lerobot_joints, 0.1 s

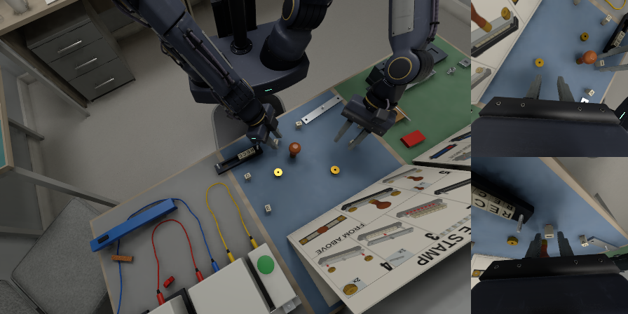R joints -26 36 -1 120 1 8 142, 416 27 33, 26 43 -87, -86 51 0, 32. L joints 2 23 -6 103 13 41 117, 496 199 98, 24 -40 -88, -72 -69 11, 32. Torso joints 440. Camera 734 -87 705, -40 -3 -92, 18 98 -12
{"right_j1.pos": -25.8, "right_j2.pos": 36.2, "right_j3.pos": -1.4, "right_j4.pos": 119.7, "right_j5.pos": 1.0, "right_j6.pos": 7.9, "right_j7.pos": 141.9, "right_grip.pos": 29, "left_j1.pos": 2.0, "left_j2.pos": 22.8, "left_j3.pos": -6.1, "left_j4.pos": 103.3, "left_j5.pos": 12.5, "left_j6.pos": 41.3, "left_j7.pos": 117.0, "left_grip.pos": 29, "t1.pos": 439.9}

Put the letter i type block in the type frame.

{"right_j1.pos": -25.8, "right_j2.pos": 36.2, "right_j3.pos": -1.4, "right_j4.pos": 119.5, "right_j5.pos": 1.1, "right_j6.pos": 8.1, "right_j7.pos": 141.9, "right_grip.pos": 9, "left_j1.pos": 2.0, "left_j2.pos": 22.8, "left_j3.pos": -6.1, "left_j4.pos": 103.3, "left_j5.pos": 12.5, "left_j6.pos": 41.3, "left_j7.pos": 117.0, "left_grip.pos": 29, "t1.pos": 439.9}
